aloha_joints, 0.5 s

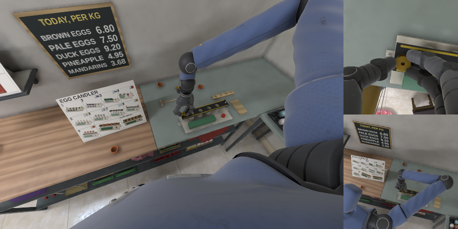R joints 101 41 -125 127 -63 -9 -110, 560 -210 98, 0 0 -100, 20 -98 0, 15, tips 0 -19 175, 15 18 177, -15 19 177. Torso joints 804. Base. Head -14 56. Camera 125 -24 788, 54 -13 -83, -25 -97 0
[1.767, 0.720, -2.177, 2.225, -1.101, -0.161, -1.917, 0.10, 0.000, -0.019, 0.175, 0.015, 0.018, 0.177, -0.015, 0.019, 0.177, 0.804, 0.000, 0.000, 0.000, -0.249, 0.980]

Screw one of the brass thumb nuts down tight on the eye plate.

[1.732, 0.732, -2.124, 2.217, -1.147, -0.164, -0.938, 0.00, 0.000, -0.009, 0.172, 0.015, 0.011, 0.174, -0.015, 0.011, 0.175, 0.804, 0.000, 0.000, 0.000, -0.248, 0.980]
